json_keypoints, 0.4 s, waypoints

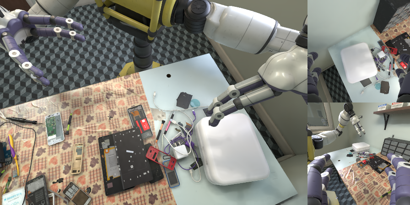R 571 43 269, -18 96 -23, 98 20 4, 202, tips 29 -117 235, 29 116 235, -29 116 235, -29 -116 235. L 464 747 277, 45 20 -87, 34 -94 -5, 202, tips 29 147 211, 29 -148 215, -29 -148 215, -29 148 215. Camera 743 528 720, -37 -19 -91, -52 85 3
{"right": {"points": [593.4, -71.8, 297.0, 462.7, 21.0, 265.2, 679.8, 64.9, 273.6], "thumb": [29.5, -116.6, 234.6], "index": [29.5, 116.4, 234.7], "middle": [-29.5, 116.4, 234.7], "ring": [-29.5, -116.4, 234.7]}, "left": {"points": [410.3, 722.5, 381.7, 501.8, 642.8, 272.3, 427.0, 851.3, 282.6], "thumb": [29.5, 146.9, 211.5], "index": [29.5, -148.2, 214.9], "middle": [-29.5, -148.2, 214.9], "ring": [-29.5, 148.1, 215.0]}}

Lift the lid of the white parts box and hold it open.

{"right": {"points": [593.0, -71.9, 297.0, 462.3, 20.8, 265.3, 679.4, 64.7, 273.8]}, "left": {"points": [423.5, 728.9, 373.3, 513.4, 650.8, 261.5, 429.3, 855.7, 270.5], "thumb": [29.5, 147.5, 212.0], "index": [29.5, -148.5, 214.7], "middle": [-29.5, -148.5, 214.7], "ring": [-29.5, 148.5, 214.8]}}
